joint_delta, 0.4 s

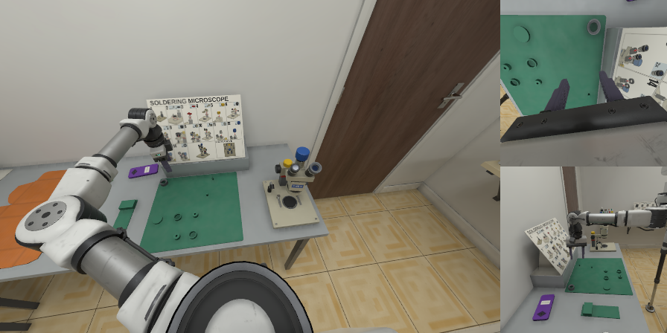R joints -64 92 88 75 88 89 -114, 801 272 171, 5 -1 -100, 97 23 5, 56. Torso joints 634. Base. Camera 250 -11 677, 69 -9 -72, -13 -99 0

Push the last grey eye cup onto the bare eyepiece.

R568483526306510494322500 B500500500
